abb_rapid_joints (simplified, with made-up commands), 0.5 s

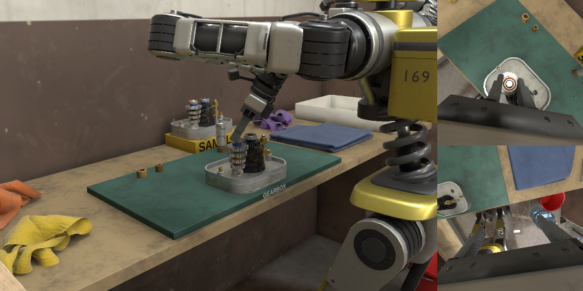R joints 123 72 -87 129 -59 110 -117, 278 -270 1138, 0 0 -100, 0 -100 0, 110. L joints 96 24 -107 132 -114 100 142, 352 114 954, 43 29 -86, 57 -82 0, 28. Torso joints 426. Base. Camera -356 856 1228, 69 -66 -28, -70 -72 -3
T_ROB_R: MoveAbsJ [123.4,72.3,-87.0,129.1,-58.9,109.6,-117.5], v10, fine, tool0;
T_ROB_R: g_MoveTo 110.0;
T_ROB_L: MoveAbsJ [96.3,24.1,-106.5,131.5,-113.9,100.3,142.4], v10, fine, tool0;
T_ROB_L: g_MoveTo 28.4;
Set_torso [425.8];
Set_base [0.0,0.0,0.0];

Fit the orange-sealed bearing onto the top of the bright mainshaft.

T_ROB_R: MoveAbsJ [123.5,72.2,-87.0,128.9,-58.8,109.7,-117.4], v10, fine, tool0;
T_ROB_L: MoveAbsJ [96.4,24.9,-106.2,131.9,-113.6,99.5,141.6], v10, fine, tool0;
T_ROB_L: g_MoveTo 40.4;
Set_base [0.1,0.0,0.0];
